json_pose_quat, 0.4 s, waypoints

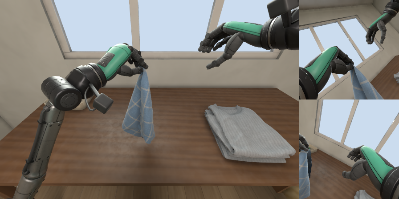R 500 -174 1255, 40 43 -81, 86 14 50, 52, tips 15 13 124, 21 81 125, 4 81 125, -12 81 121, -28 82 110. L 487 21 1227, 65 -57 -50, -38 32 -87, 0, tips 15 -40 124, 22 -49 125, 5 -48 126, -13 -47 121, -28 -48 109. Base. Head 0 32. Camera 122 0 1368, 81 0 -59, 0 -100 0
{"right": {"position": [0.500, -0.174, 1.255], "rotation": [0.031, 0.580, 0.754, 0.305], "gripper": 0.052, "thumb": [0.015, 0.013, 0.124], "index": [0.021, 0.081, 0.125], "middle": [0.004, 0.081, 0.125], "ring": [-0.012, 0.081, 0.121], "little": [-0.028, 0.082, 0.110]}, "left": {"position": [0.487, 0.021, 1.227], "rotation": [0.204, -0.363, 0.785, -0.459], "gripper": 0.000, "thumb": [0.015, -0.040, 0.124], "index": [0.022, -0.049, 0.125], "middle": [0.005, -0.048, 0.126], "ring": [-0.013, -0.047, 0.121], "little": [-0.028, -0.048, 0.109]}, "base": [0.000, 0.000, 0.000], "head": [-0.002, 0.559]}

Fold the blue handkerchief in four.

{"right": {"position": [0.500, -0.187, 1.254], "rotation": [0.024, 0.582, 0.753, 0.308], "index": [0.021, 0.080, 0.125], "little": [-0.028, 0.082, 0.109]}, "left": {"position": [0.494, 0.037, 1.230], "rotation": [0.215, -0.451, 0.771, -0.394], "thumb": [0.017, -0.056, 0.118], "index": [0.020, -0.039, 0.121], "middle": [0.005, -0.043, 0.123], "ring": [-0.013, -0.046, 0.121]}}
